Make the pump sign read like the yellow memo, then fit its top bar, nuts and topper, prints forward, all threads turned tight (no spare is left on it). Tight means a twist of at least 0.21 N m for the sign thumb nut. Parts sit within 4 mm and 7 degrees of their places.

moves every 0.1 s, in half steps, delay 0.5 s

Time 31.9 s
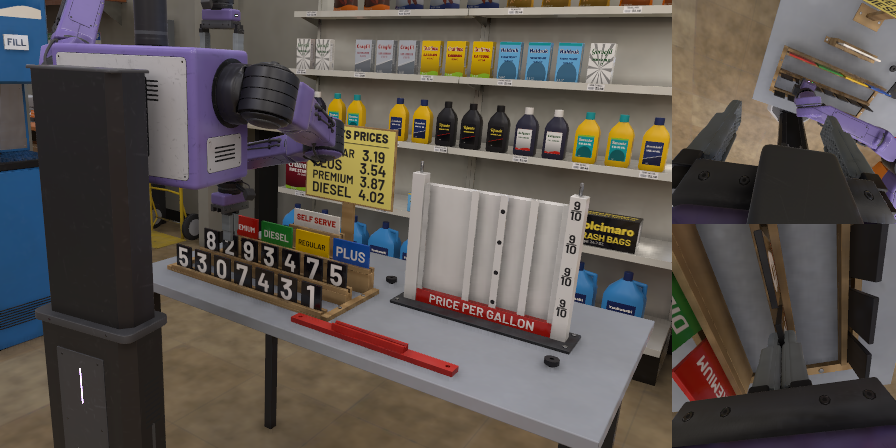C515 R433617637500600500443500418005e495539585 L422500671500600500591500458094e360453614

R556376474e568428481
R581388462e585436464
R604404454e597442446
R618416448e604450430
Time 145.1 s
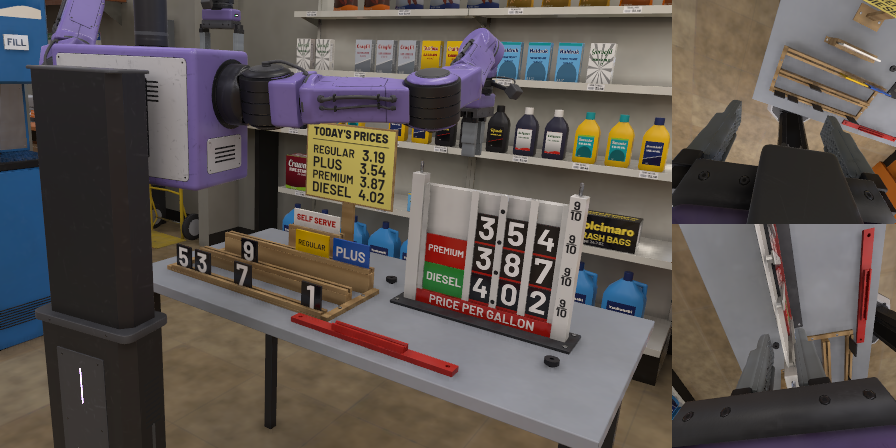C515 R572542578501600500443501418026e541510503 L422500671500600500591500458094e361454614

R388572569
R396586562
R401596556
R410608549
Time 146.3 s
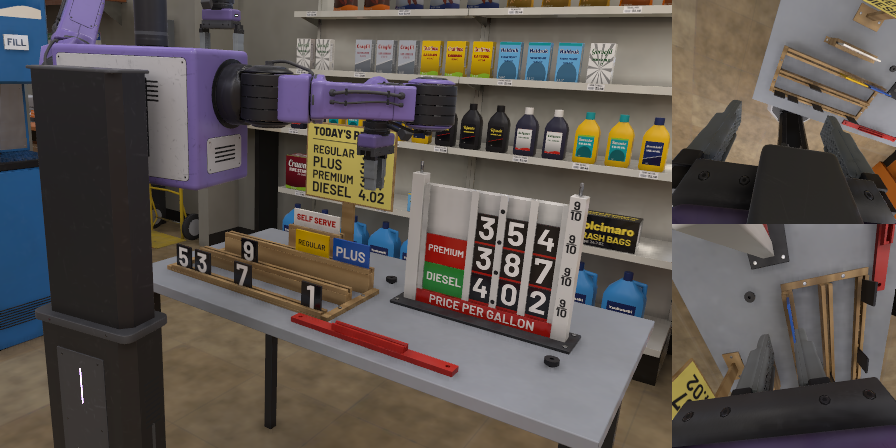C515 R522578608500600499443500418026e543516526 L422500671500600500591500458094e360453614

R494590503e491536515
R500574500
R500558500
R502536500
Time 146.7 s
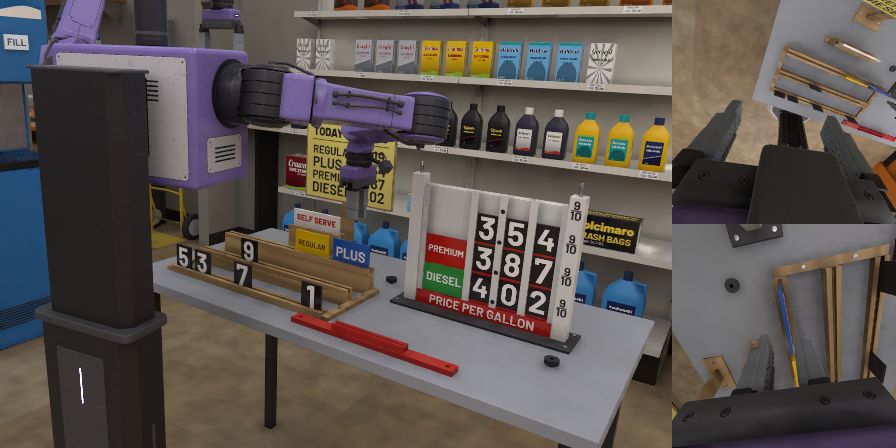C515 R515596611500600499443499418026e542523533 L422500671500600500591500458094e360453614

hold
R500508500
R500502500
hold
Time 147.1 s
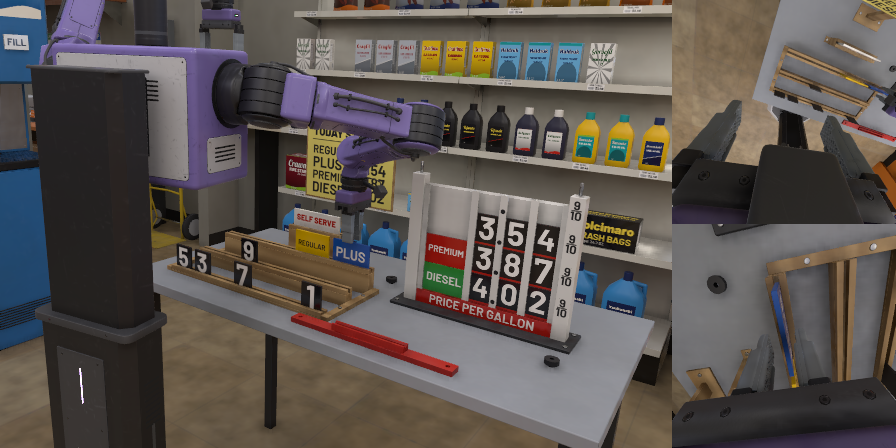C515 R514608611500600500443500418026e541528536 L422500671500600500591500458094e360453614

hold
R500500500500500500480
hold
hold
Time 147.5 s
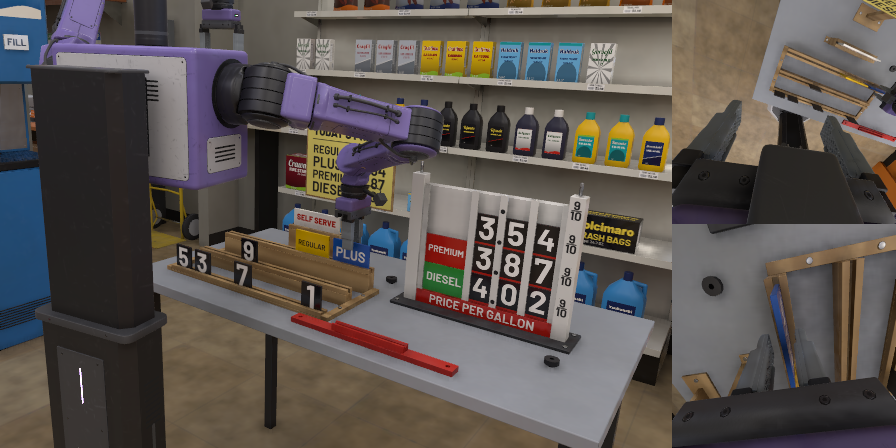C515 R514611611500600500443500418026e540528536 L422500671500600500591500458094e360453614

hold
R500496500
R500480500500500500497
R500456500
R500424498
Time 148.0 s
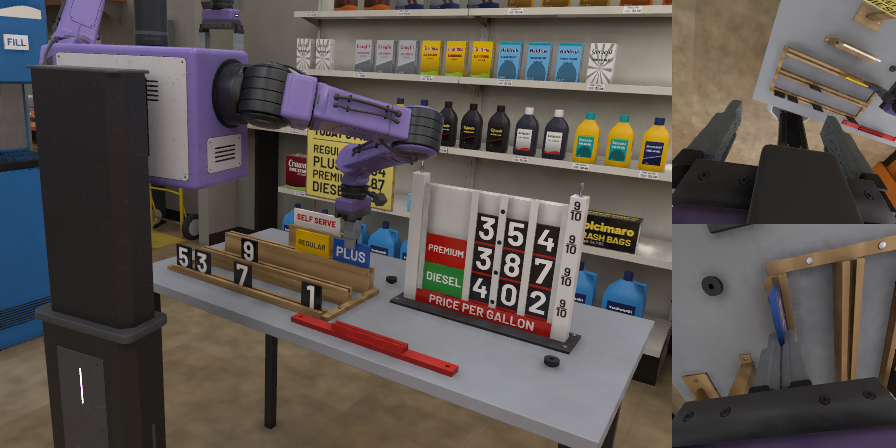C515 R514611611500600500443500418005e540528536 L422500671500600500591500458094e360453614

R502396496500500500506e510468477
R513374485
R524362474
R536360458
R545362449
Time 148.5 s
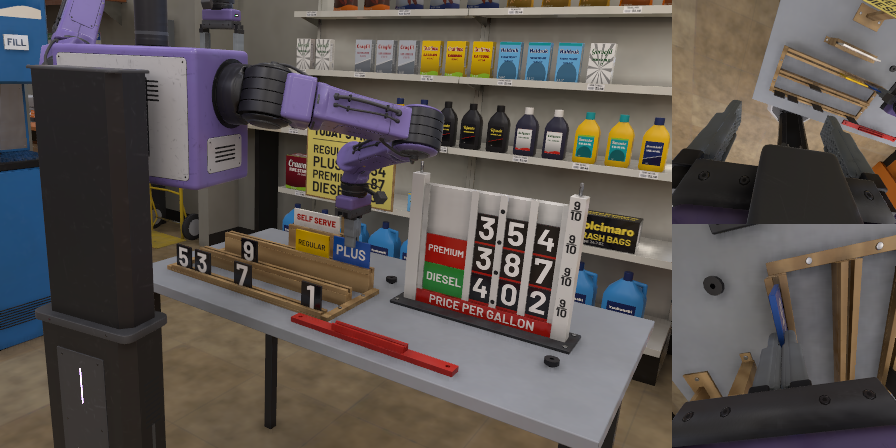C515 R514606611500600500443500418005e541526535 L422500671500600500591500458094e360453614

R553366443
R558368440
R567370441
R573372443
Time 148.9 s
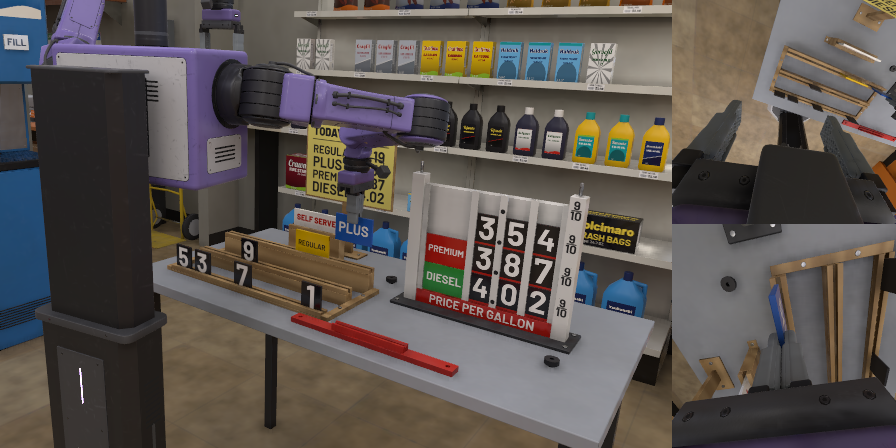C515 R517588609500600500443500418005e543519529 L422500671500600500591500458094e361454614

R581376446
R587380449
R594384453
R600388454
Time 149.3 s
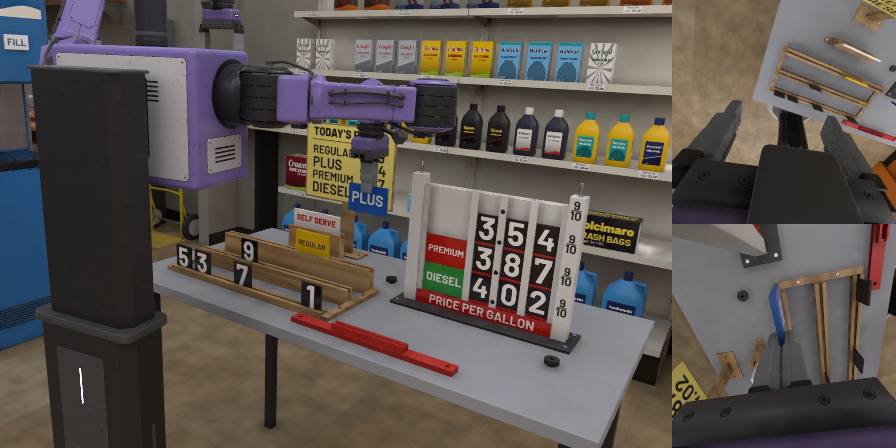C515 R525567600500600500443500418005e543512517 L422500671500600500591500458094e361454614

R612404455
R620426456
R619472462
R610516469
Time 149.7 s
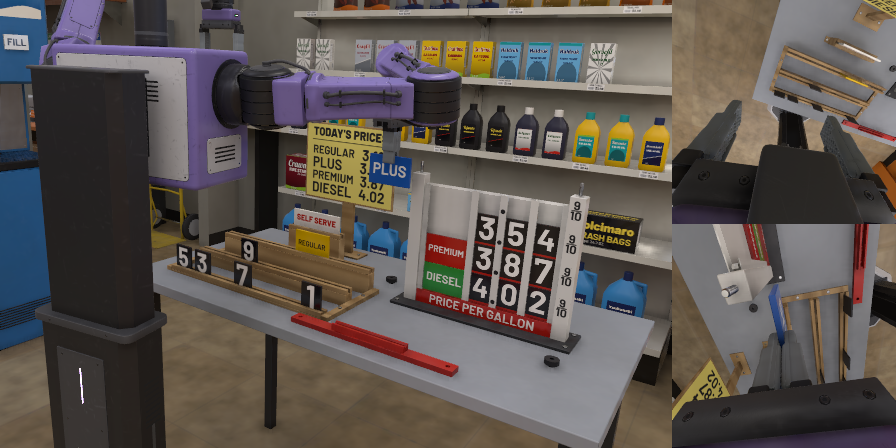C515 R539546591500600500443500418005e542509509 L422500671500600500591500458094e361454614

R586552477
R561568484
R533568491
R516558496
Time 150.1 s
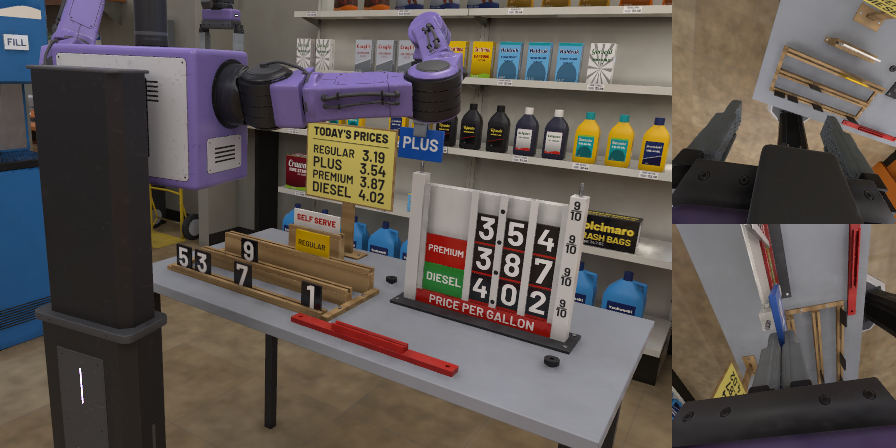C515 R555533585500600500443500418005e542507508 L422500671500600500591500458094e360453614

R504540498
hold
R500508500
hold
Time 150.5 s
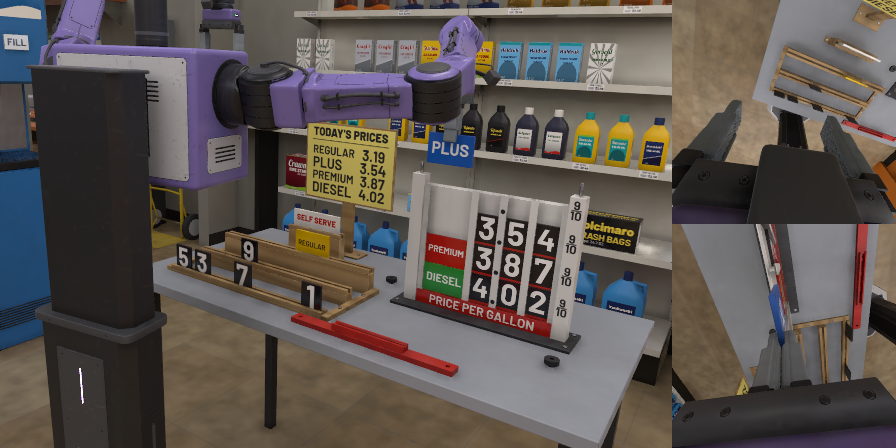C515 R568540582500600500443499418005e542509506 L422500671500600500591500458094e360453614

hold
hold
R498504502
R498512502
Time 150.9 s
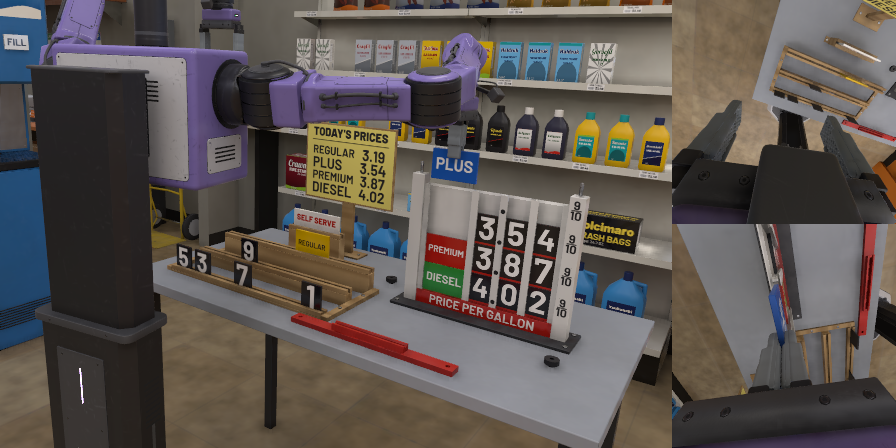C515 R569547582500600500443500418005e541510505 L422500671500600500591500458094e360454614

R498522502
R498530500
R500544500
R500556500
R500562500
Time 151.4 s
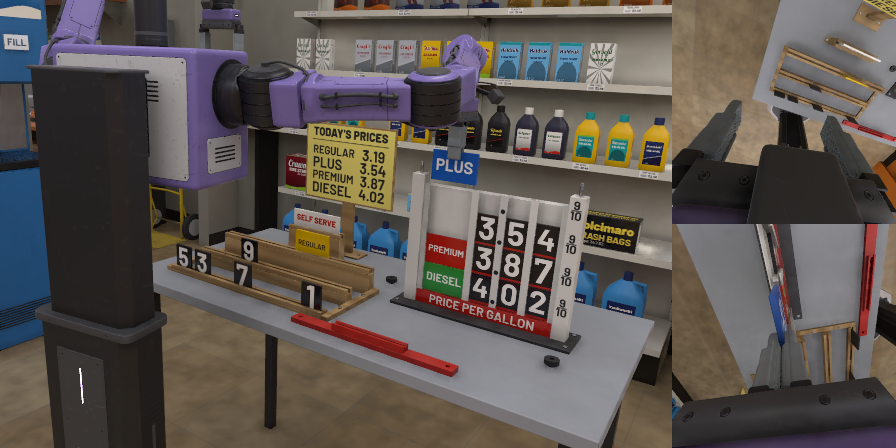C515 R569547582500600500443500418005e541510505 L422500671500600500591500458094e361454614

R500558500502500500500
R500542498
R500524498
hold
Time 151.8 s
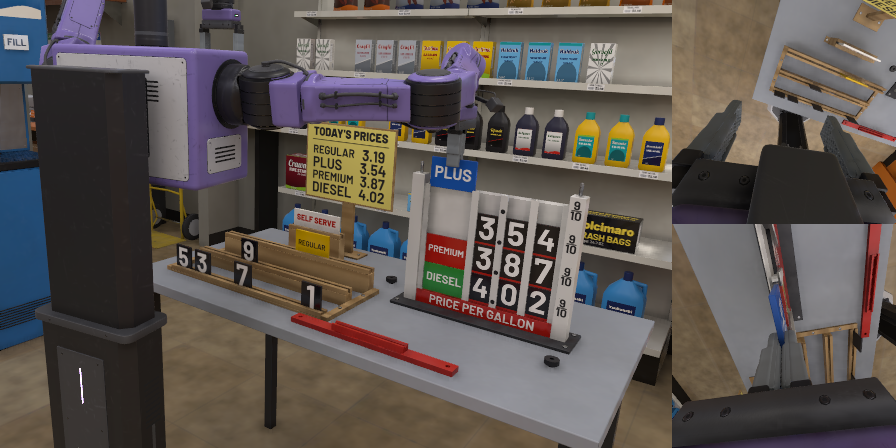C515 R569554582500600499443500418005e541511504 L422500671500600500591500458094e361454614

R498502500
hold
hold
R500500500500500500521
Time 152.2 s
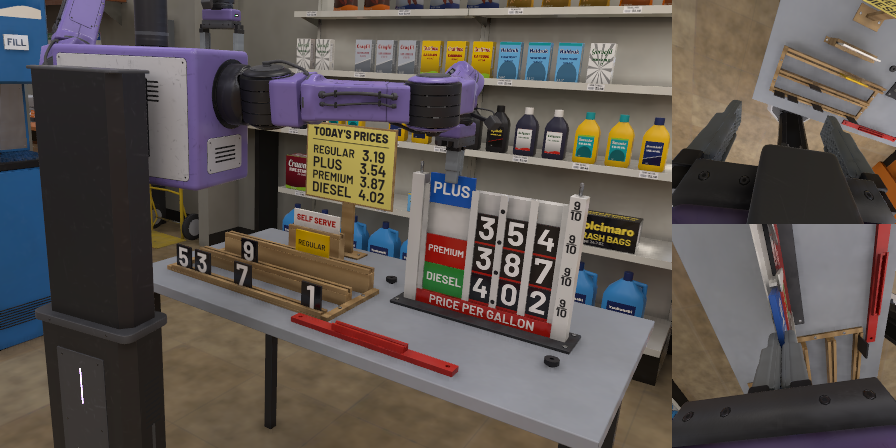C515 R569561582500600500443500418005e541512503 L422500671500600500591500458094e361454614

hold
hold
hold
R500488500
R500466500
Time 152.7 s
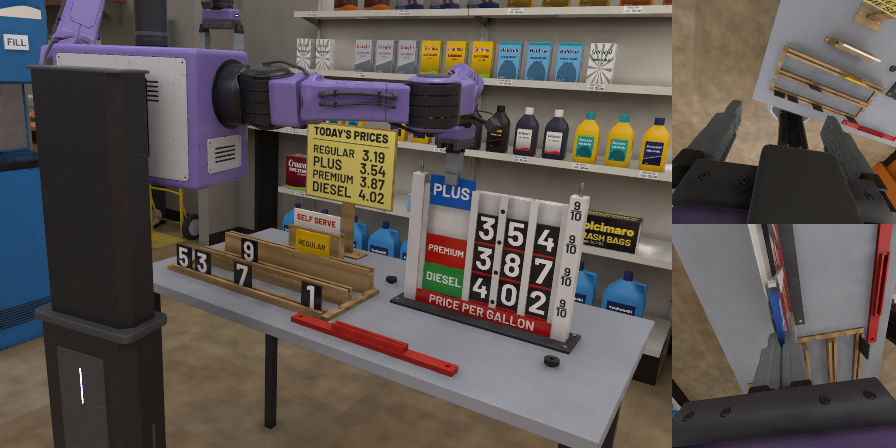C515 R569562582500600500443500418013e541512503 L422500671500600500591500458094e361454614

R488440503
R467418507
R433416517
R400432526
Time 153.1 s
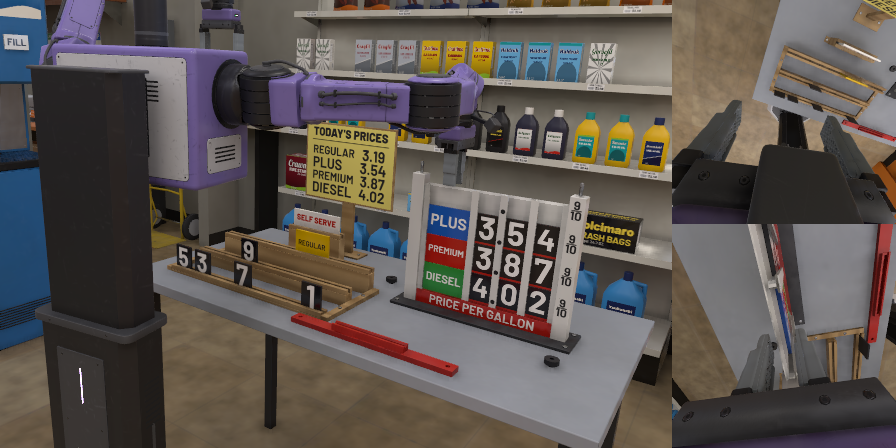C515 R569562582500600500443500418026e541512503 L422500671500600500591500458094e361454614

R373460535
R357484540
R351506543
R352522545
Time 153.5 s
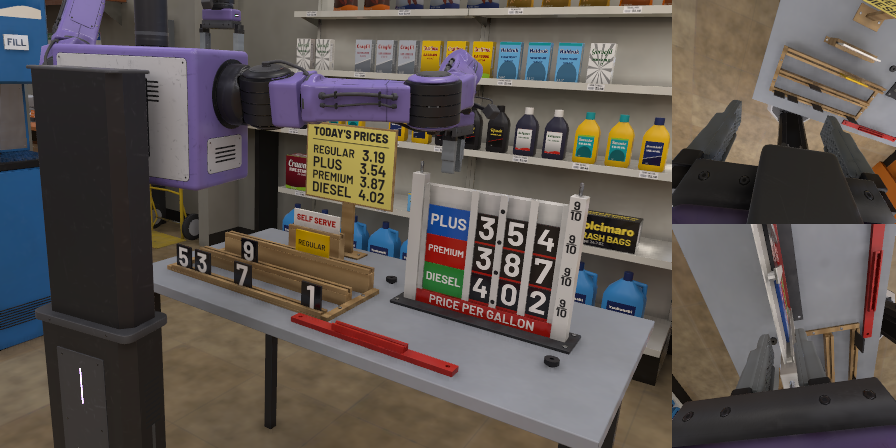C515 R565551583500600501443501418026e541511503 L422500671500600500591500458094e361453614

R354536546e509496553
R358546548
R360554552
R363560554
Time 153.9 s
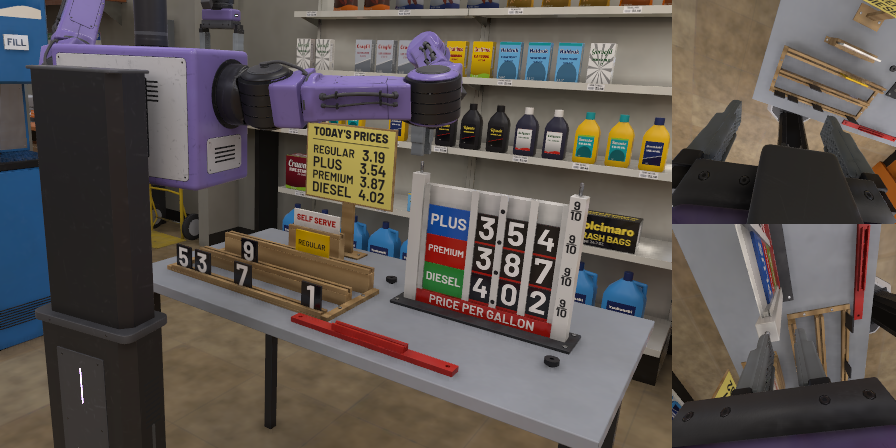C515 R545546589501600501443501418026e542509506 L422500671500600500591500458094e361454614

R365564553
R365568553500500502500e496506605
R367572553
R369574555
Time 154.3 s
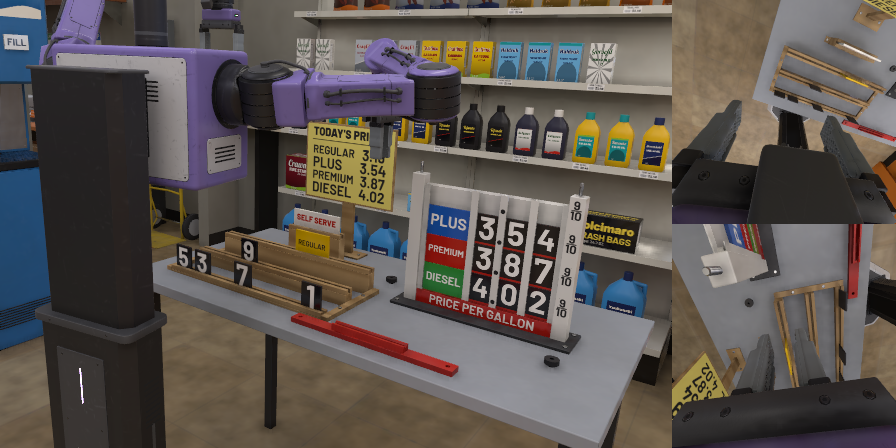C515 R523552596501600500443501418026e543508515 L422500671500600500591500458094e361454614

R369576555e470520626
R371578555e462524624
R371580555e452534625
R373582555e443538618
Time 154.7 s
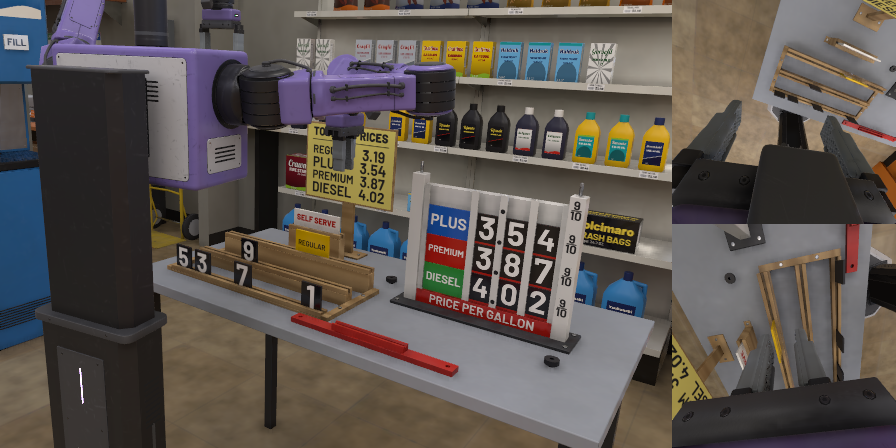C515 R502562604501600500443500418026e543508531 L422500671500600500591500458094e361453614

R375584554e435540615
R377586554e424546610
R378590552e416552603
R382594550e412558591
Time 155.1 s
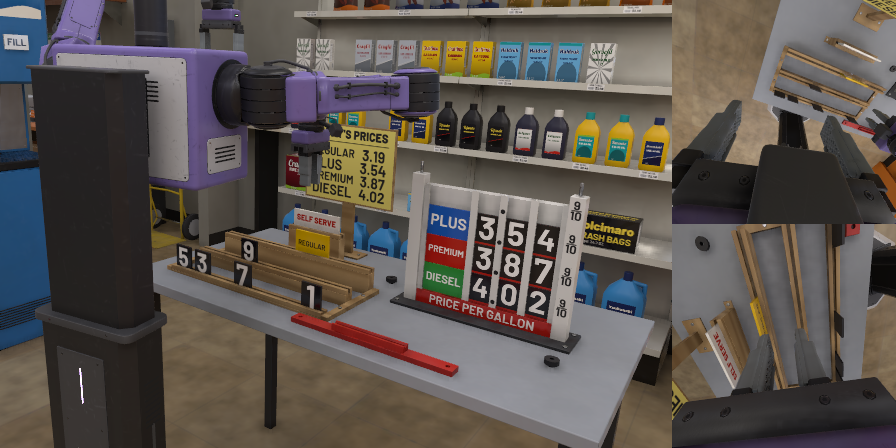C515 R482574613501600499443500418026e537511551 L422500671500600500591500458094e361454614

R398602542e417564572
R421606534e429566551
R448606523e445564532
R471600513e461562514
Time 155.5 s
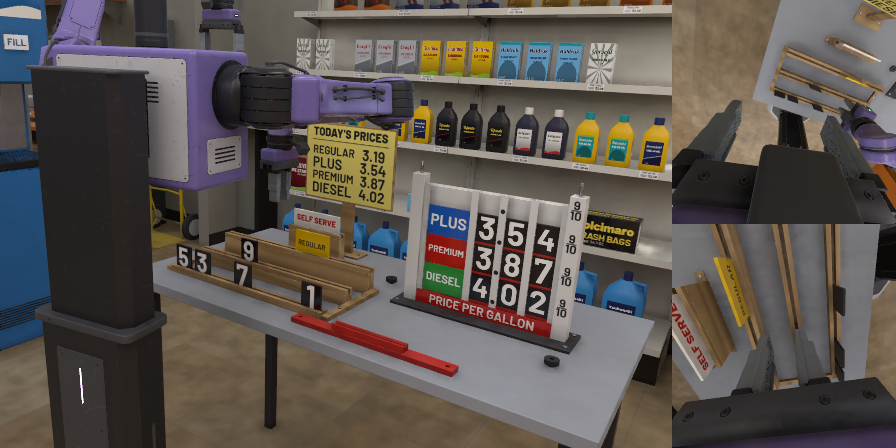C515 R463587621501600499443500418026e526517569 L422500671500600500591500458094e361454614

R486588505
R496572500
R498554498
hold
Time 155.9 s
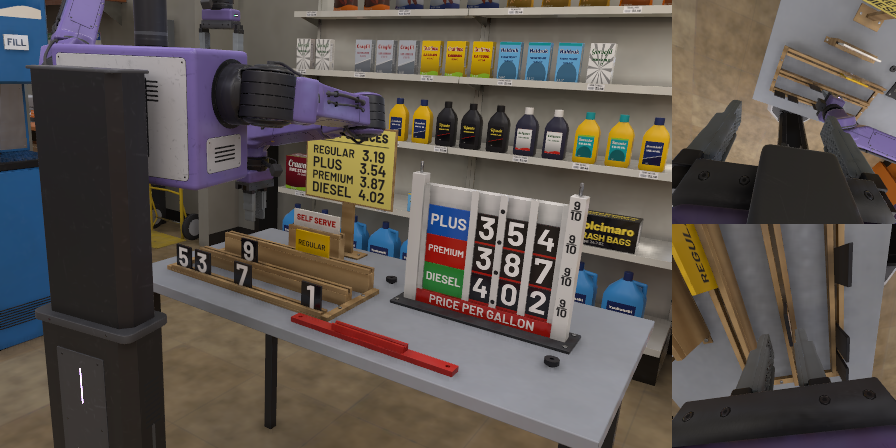C515 R449603627501600499443500418026e514527579 L422500671500600500591500458094e361453614

R500514500
hold
hold
hold
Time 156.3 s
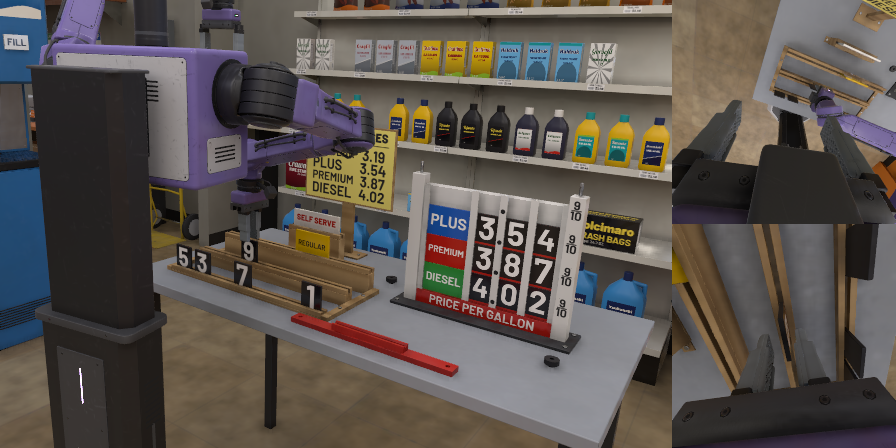C515 R447615627500600500443500418026e511534579 L422500671500600500591500458094e361453614

R500500500500500500480
hold
hold
R500500500500500500497
R500496500
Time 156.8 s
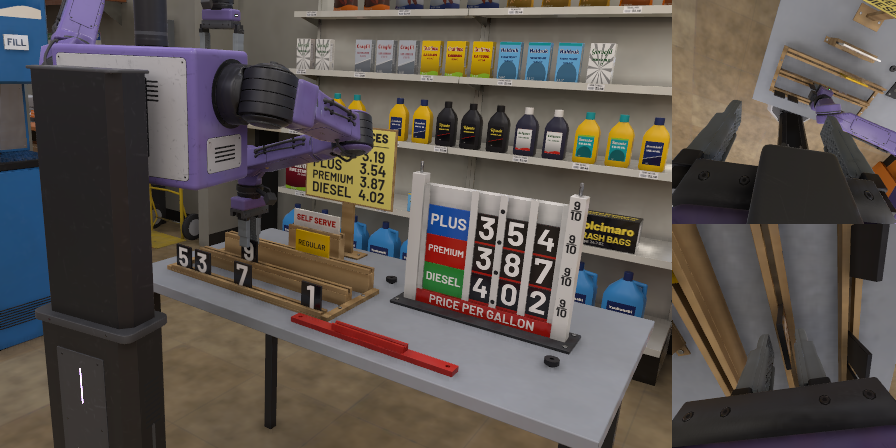C515 R447617628500600500443500418026e510535579 L422500671500600500591500458094e360453614

R500480500
R502456500500500500506e510478501
R506424497e520462498
R513400493e529448493
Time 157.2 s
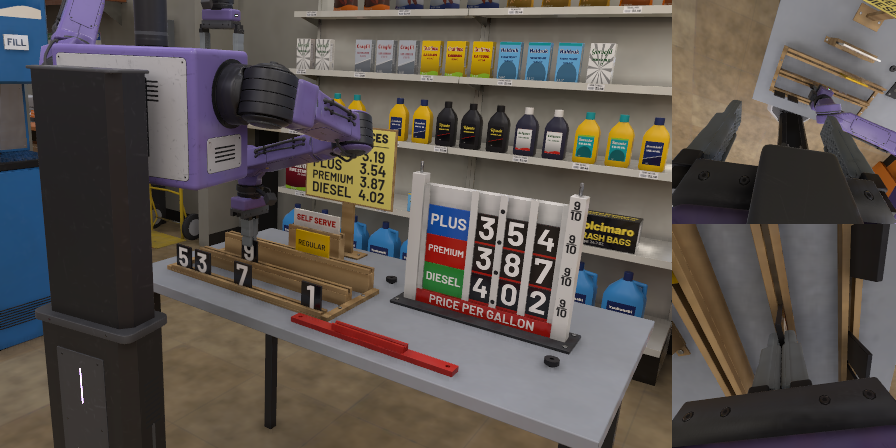C515 R447617628500600500443500418005e510535579 L422500671500600500591500458094e360453614

R534384481e546436479
R561382468e564430460
R584386456e578430438
R599394448e585436419
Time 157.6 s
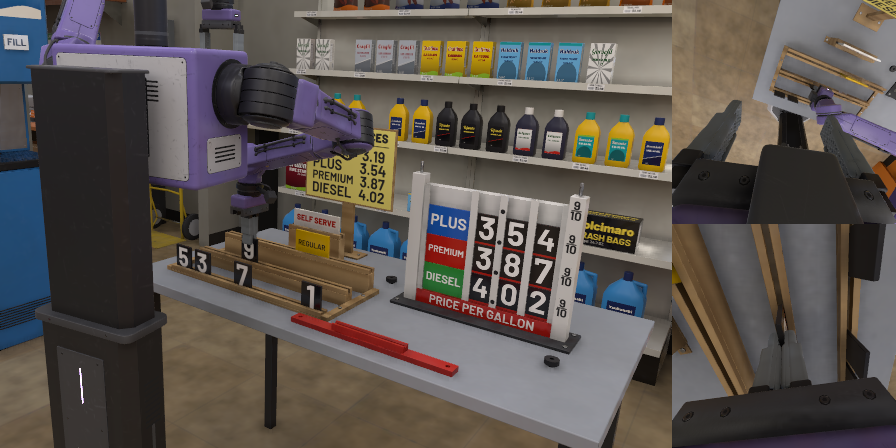C515 R447613628500600500443500418005e512532579 L422500671500600500591500458094e361454614

R607400445e581442408
R613406443e576448398
R615410443e567452389
R617412440e561456382
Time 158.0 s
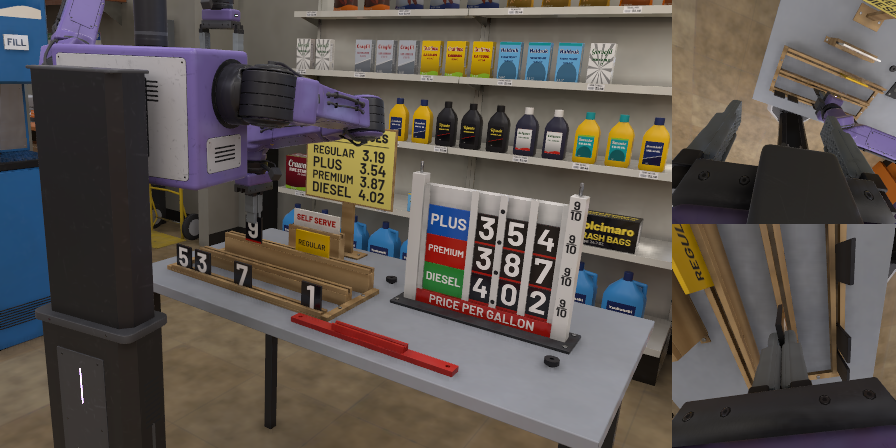C515 R453596625500600501443501418005e521522574 L422500671500600500591500458094e360453614

R617412440e552464376
R617412440e542468375
R617414440e530476380
R617416440e523484381
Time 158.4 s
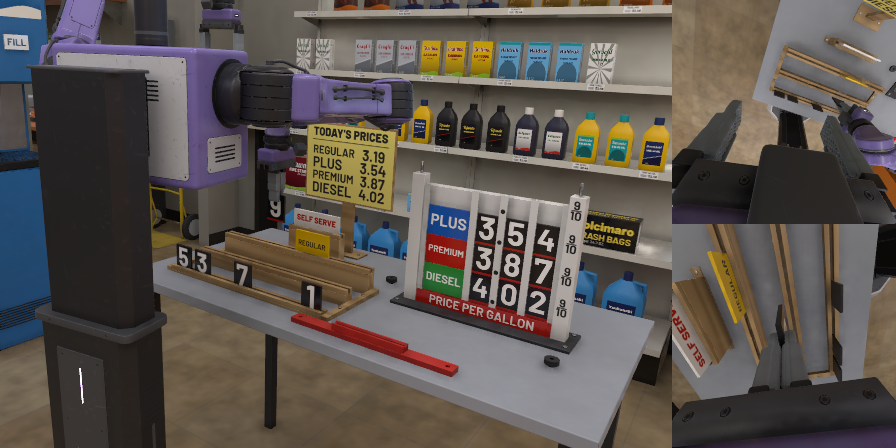C515 R470580617500600501443500418005e534513558 L422500671500600500591500458094e360453614

R619416440
R621420438
R625422438
R626426437
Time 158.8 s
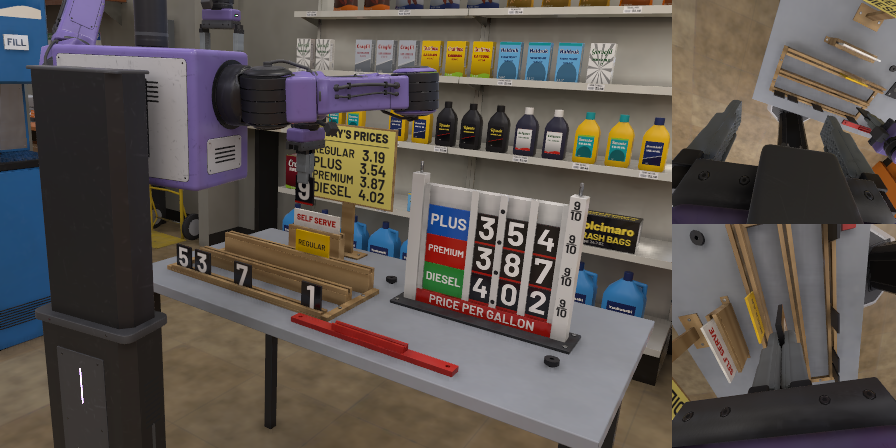C515 R488566608500600501443501418005e541508539 L422500671500600500591500458094e361454614

R628430437
R628434437
R630440437
R632444437
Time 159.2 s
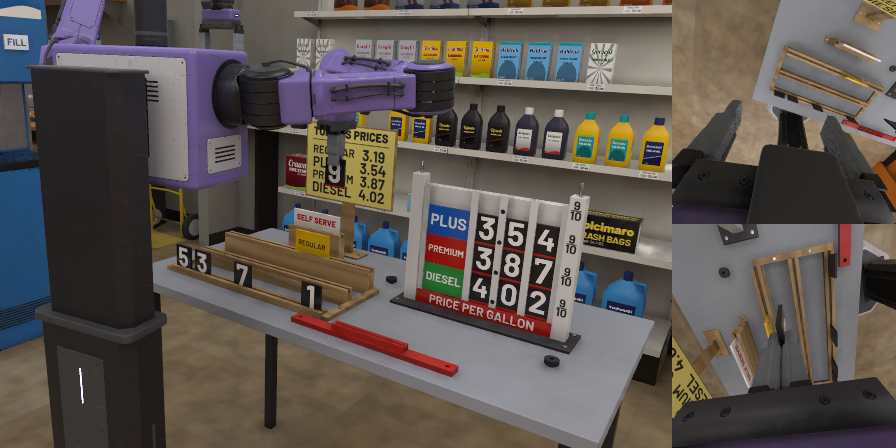C515 R507553599500600501443500418005e543506521 L422500671500600500591500458094e361454614

R636450436
R638454434
R640462434
R640468434
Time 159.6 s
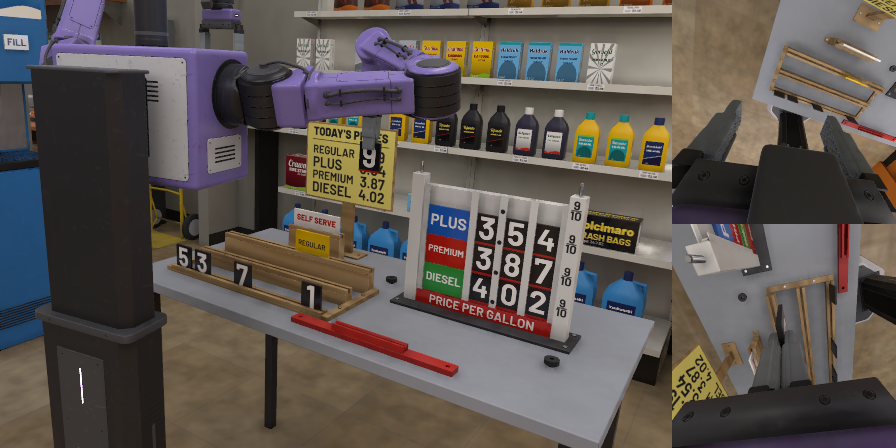C515 R527542589500600501443500418005e542508507 L422500671500600500591500458094e361454614

R642474434
R642478434
R644484434
R644490434
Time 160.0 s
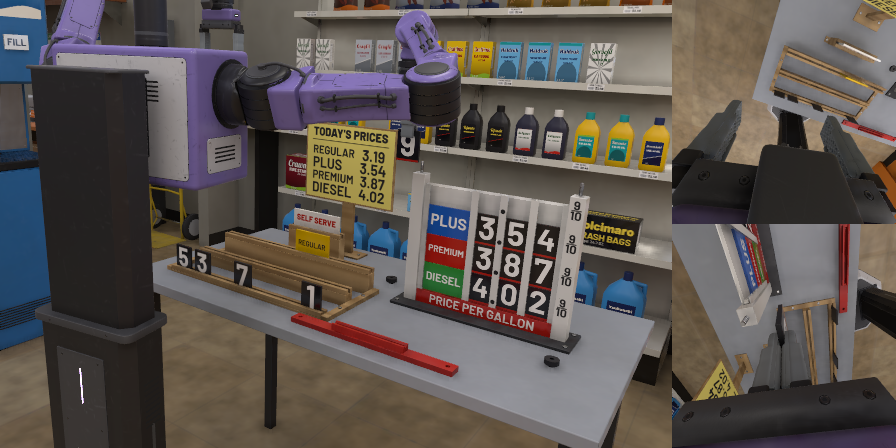C515 R548534579500600500443500418005e540509501 L422500671500600500591500458094e360454614

R644494434
R644498434
R644504434
R640514436e512484557
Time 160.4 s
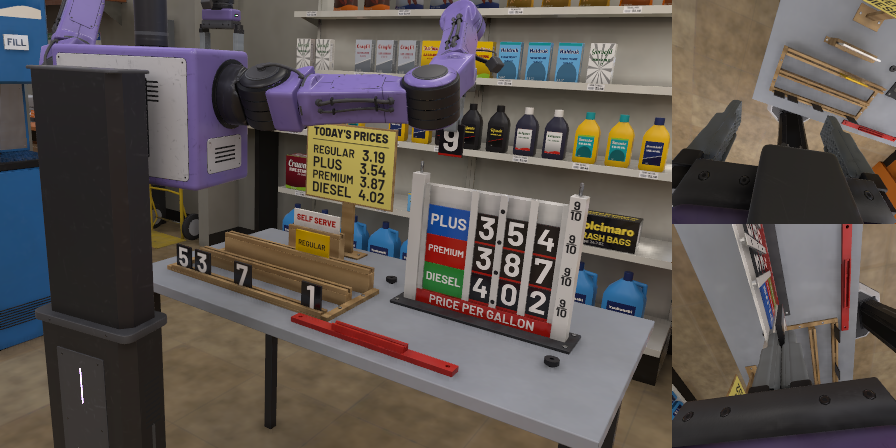C515 R570530570499600500443500418005e540510499 L422500671500600500591500458094e360454614

R627530441e512490563
R606550451
R571568467
R538578480
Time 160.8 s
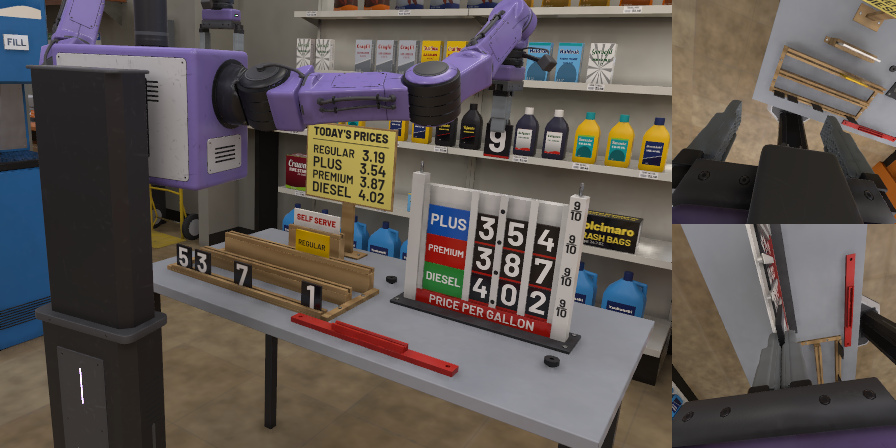C515 R592529560499600500443500418005e541507504 L422500671500600500591500458094e360453614

R515574490
R506562495
R502540498
hold
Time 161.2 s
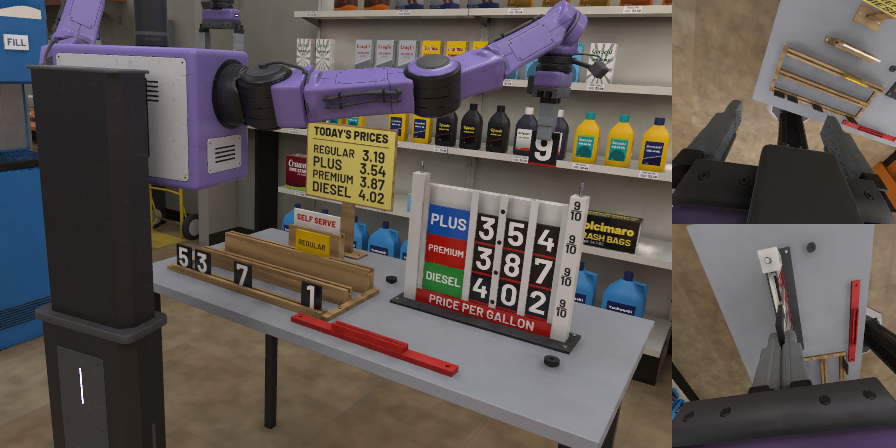C515 R613535551499600500443500418005e543506513 L422500671500600500591500458094e360453614

hold
hold
hold
R498504500
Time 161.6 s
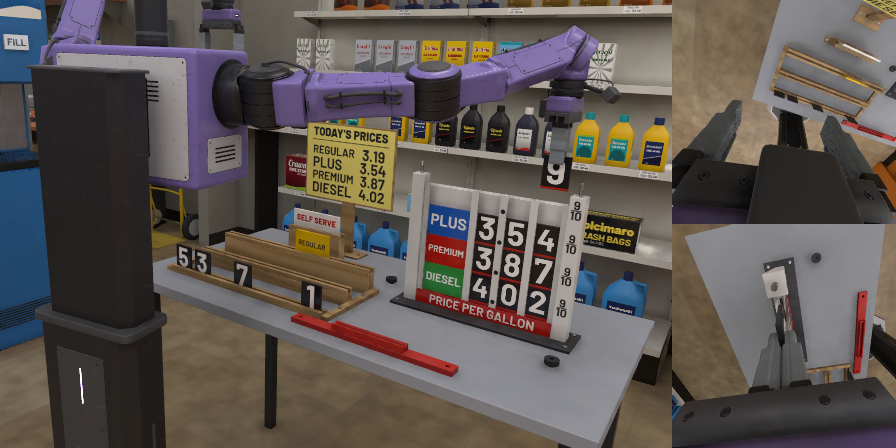C515 R615545550500600500443500418005e543509511 L422500670500600500591500458094e360453614

R498512502
R500522502
R500530502
R500544500
R500556500
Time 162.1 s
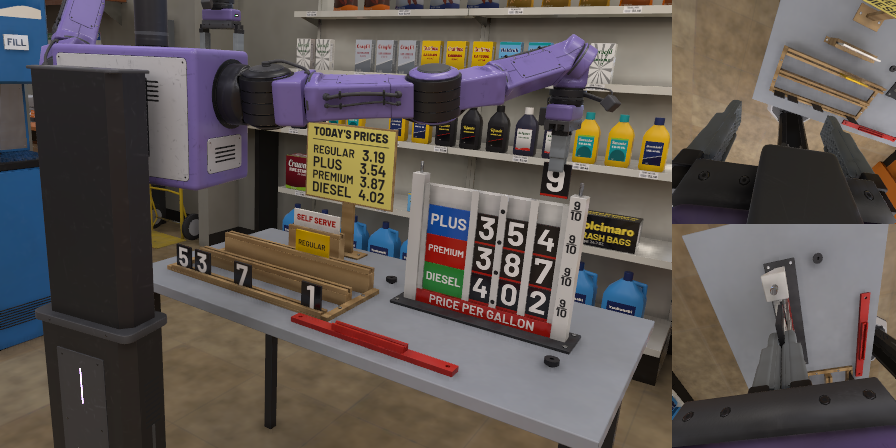C515 R615546550500600500443500418005e543509511 L422500671500600500591500458094e361453614

R500562498
R500560500
R500542500
hold
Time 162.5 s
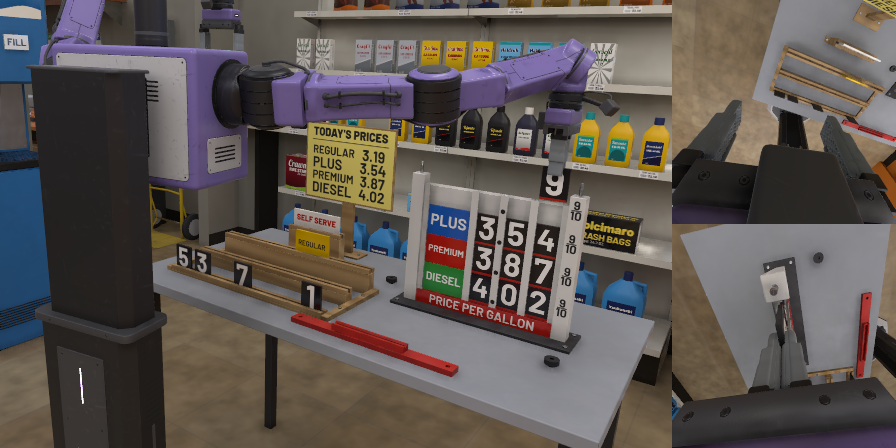C515 R615550550500600500443500418005e542510510 L422500671500600500591500458094e361453614

hold
hold
hold
R500500500500500500521
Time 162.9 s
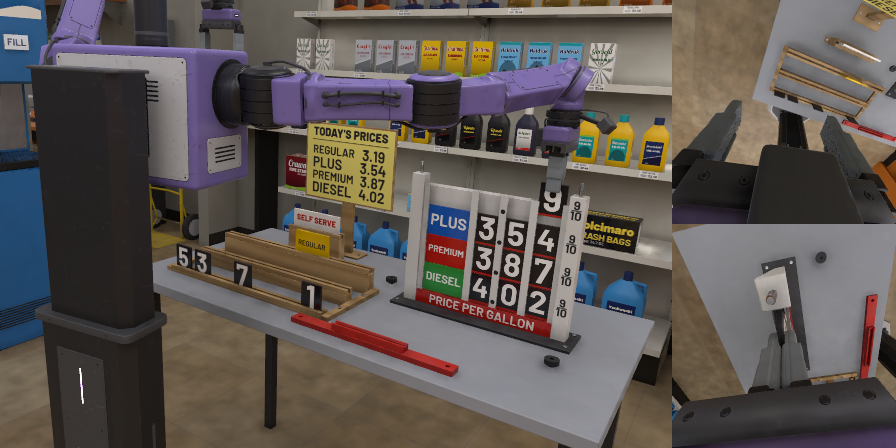C515 R615559550500600500443500418005e542512508 L422500671500600500591500458094e360453614

hold
hold
hold
R498496500
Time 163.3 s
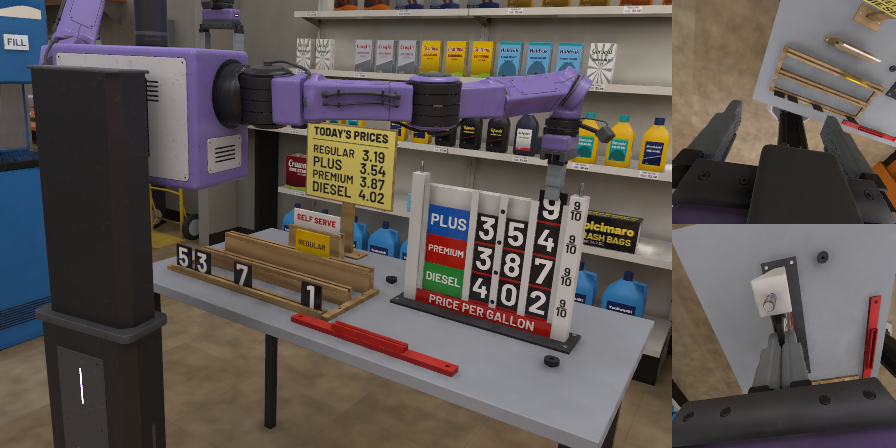C515 R615561550500600500443500418005e542512508 L422500671500600500591500458094e360453614

R498478500
R496454500
R480428502
R458410506
R425410511
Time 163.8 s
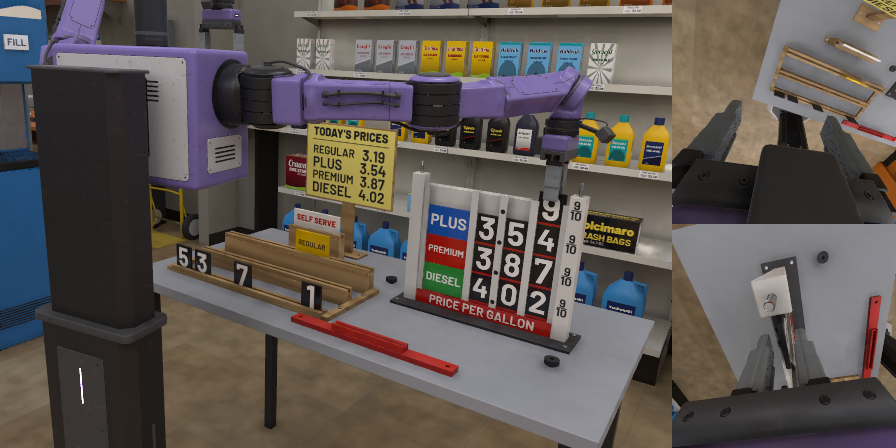C515 R615561550500600500443500418026e542512508 L422500671500600500591500458094e360453614

R393420516
R369452519
R355484522
R354518524
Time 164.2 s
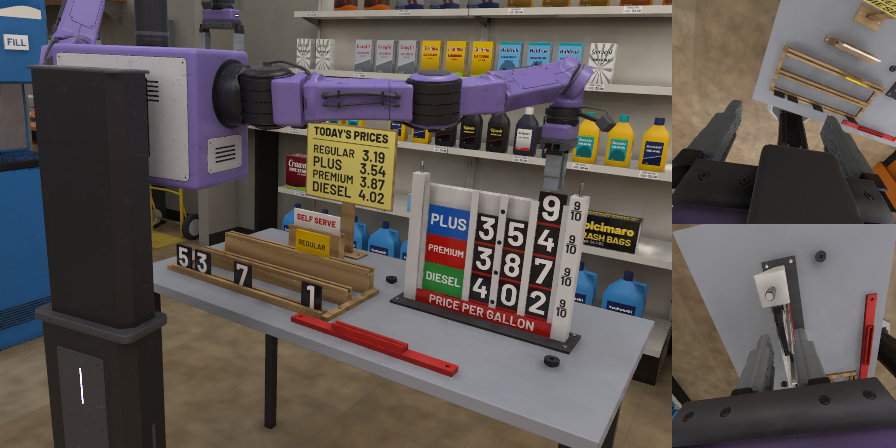C515 R613552550500600500443500418026e542511507 L422500671500600500591500458094e361453614

R354542526
R356560526e470514439
R358570528
R362578526
